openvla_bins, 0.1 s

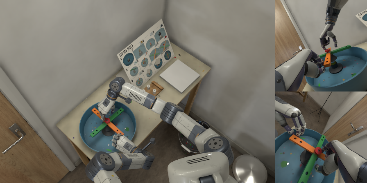R -168 138 1482, -1 52 85, -69 61 -38, 30, tips 15 17 124, 14 81 125, 7 43 74, -10 40 66, -21 39 60. L -104 261 1443, -44 -5 90, 68 63 37, 3, tips 15 -38 124, 21 -56 125, 4 -56 125, -12 -56 122, -27 -58 109. Camera 1470, 0 -52 -85

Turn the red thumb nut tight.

134 128 128 128 126 125 75 128 128 128 128 126 128 128 128 128 128 128 128 128 128 128 128 128 128 128 128 128 8 128 128 128 128 128 128 128 128 128 128 128 128 128 128 128
